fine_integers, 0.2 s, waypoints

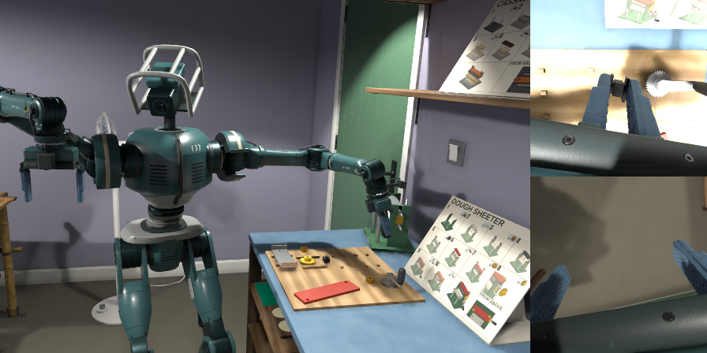R 332 -362 323, 0 -1 -100, 34 94 -1, 110. L 462 597 156, 14 28 -95, 89 -46 0, 18. Base. Camera 1455 -366 630, -87 44 -23, 45 89 4
33174,-36225,32309,5480,30923,-95,11000,46181,59671,15624,-25204,-15293,-4053,1848,0,0,0

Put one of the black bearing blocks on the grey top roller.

33171,-36227,32311,5479,30920,-99,11000,42994,63954,17925,-25295,-15188,-4036,751,0,-1,-1
